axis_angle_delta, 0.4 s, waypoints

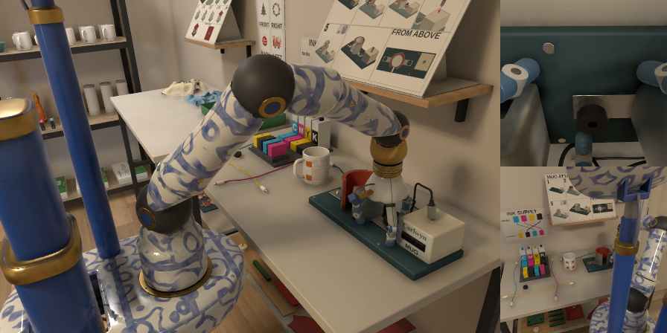R 524 -146 39, 9 3 -100, 50 86 7, 92, tips 0 -50 147, 45 33 147, -48 28 146. Base. Camera -67 -675 561, 39 82 -43, 89 -46 -6

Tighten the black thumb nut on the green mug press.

position: -1.3 -0.3 0.2; rotation: -0.24 0.97 0.00 4.9; gripper: 9.6; thumb: 0.0 -0.6 0.0; index: 0.3 -0.5 0.0; middle: 0.0 0.0 0.0
base: 0.0 0.0 0.0
